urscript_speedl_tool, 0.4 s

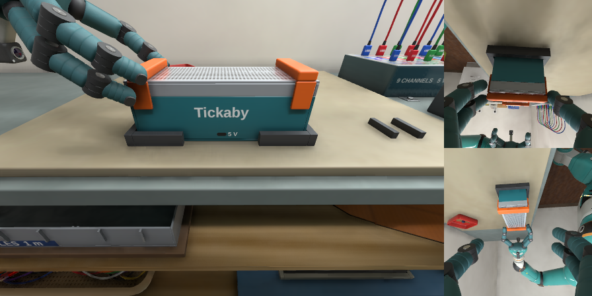R 153 -63 198, -78 63 0, 0 -1 -100, 96, tips 0 -57 145, 12 55 147, -12 56 147. L -83 36 209, 79 62 1, -1 0 100, 82, tips 0 49 145, 12 -50 147, -12 -50 147. Base. Head 0 33. Camera 117, 0 55 83, 100 0 0

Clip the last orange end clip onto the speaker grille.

speedl(in_tool([0.000, 0.000, 0.000, 0.00, 0.00, 0.00]), a=5) # right
rq_move(60) # right
set_thumb([0.000, 0.000, 0.000]) # right
set_index([0.000, 0.000, 0.000]) # right
set_middle([0.000, 0.000, 0.000]) # right
speedl(in_tool([-0.046, -0.019, -0.157, 0.00, 0.01, 0.00]), a=5) # left
rq_move(60) # left
set_thumb([0.000, 0.008, 0.000]) # left
set_index([0.000, -0.003, 0.000]) # left
set_middle([0.000, -0.003, 0.000]) # left
set_base([0.000, 0.000, 0.000])
set_head([0.00, 0.00])
